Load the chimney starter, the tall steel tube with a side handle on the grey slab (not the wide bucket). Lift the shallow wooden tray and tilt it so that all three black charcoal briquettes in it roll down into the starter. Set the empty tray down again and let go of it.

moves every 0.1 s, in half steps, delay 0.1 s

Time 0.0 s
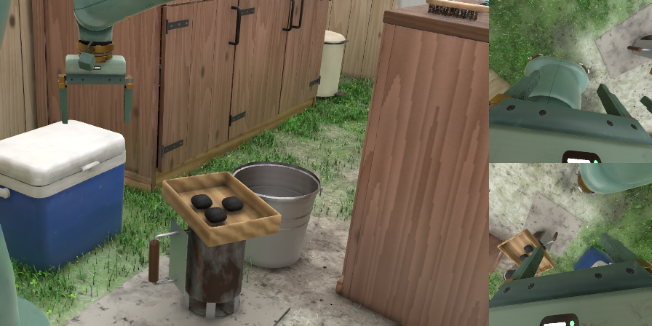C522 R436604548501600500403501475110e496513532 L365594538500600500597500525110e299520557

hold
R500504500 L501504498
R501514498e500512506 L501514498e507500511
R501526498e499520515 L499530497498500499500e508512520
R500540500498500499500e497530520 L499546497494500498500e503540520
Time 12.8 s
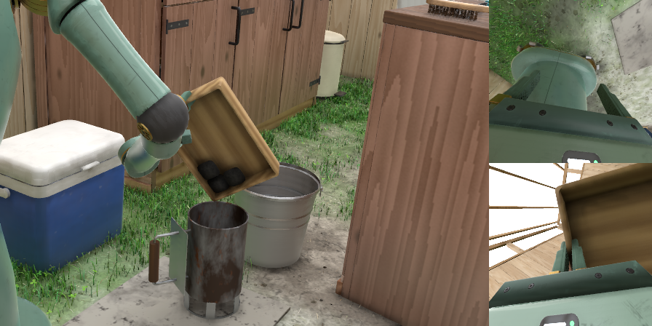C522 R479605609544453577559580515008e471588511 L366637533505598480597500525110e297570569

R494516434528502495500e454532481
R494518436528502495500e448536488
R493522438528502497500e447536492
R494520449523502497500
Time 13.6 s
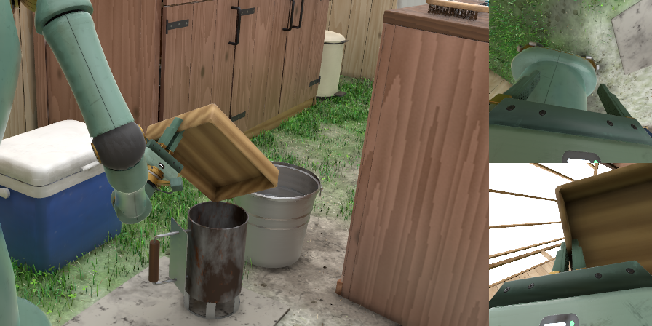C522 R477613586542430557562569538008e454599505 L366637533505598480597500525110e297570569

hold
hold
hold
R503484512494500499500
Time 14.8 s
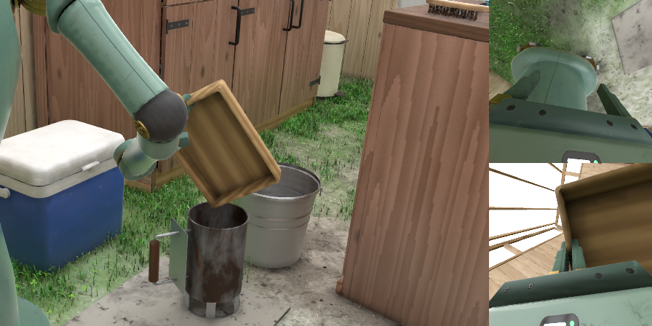C522 R480604603546460579558581507008e474582505 L366637533505598480597500525110e297570569

R508494552467498501500e540460529
R508498550466498502500e536462532
R509498548466498502500e533462534
R507504547464498502500e530464542
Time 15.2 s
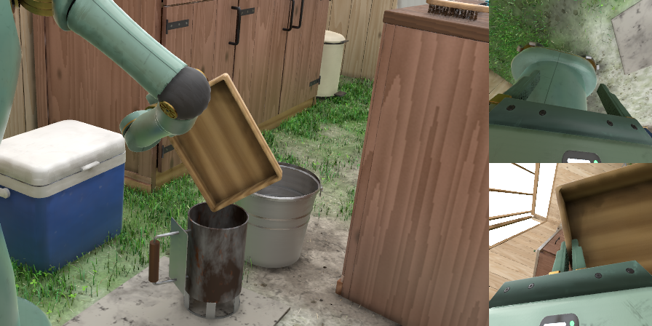C522 R482603615546484587556582485008e482574511 L366637533505598480597500525110e297570569

R506510544465500500500e528466545
R507518543464500502500
R505524542464498502500
R507530538464498502500
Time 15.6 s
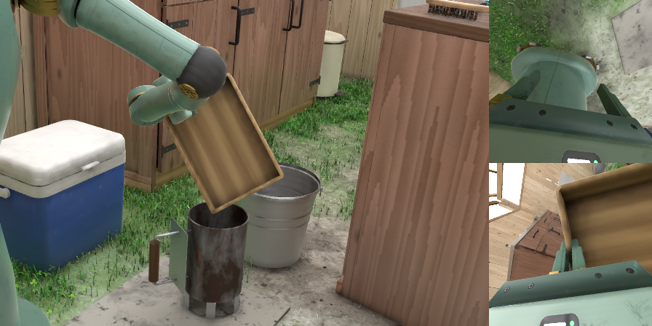C522 R483606624547510588553576463008e488566520 L366637533505598480597500525110e297570569

R506538536464498502500
R505546533462500501500
R506550531462500503500e508470571
R505554528462498503500
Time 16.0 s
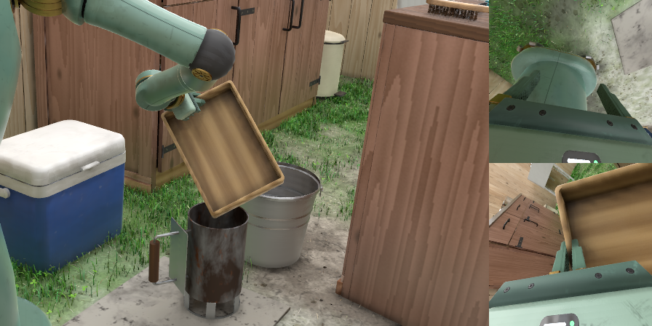C522 R484615633546535582552565444008e491561532 L366637533505598480597500525110e297570569

R504560526462498501500
R504566521462500501500
R503570519462500503500
R502574516463500503500
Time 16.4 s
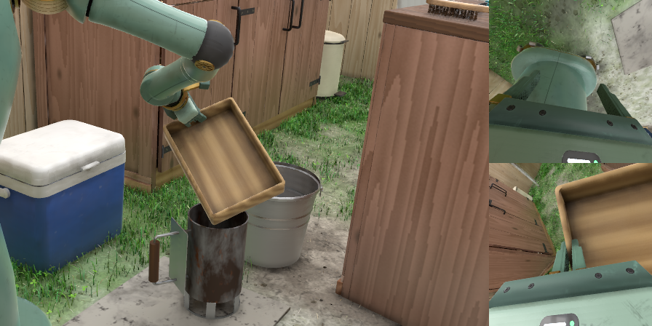C522 R486629638545557569550548428008e490561545 L366637533505598480597500525110e297570569

R499578513463498503500
R499582508462498503500
R499584506462500503500
R498590504462500503500
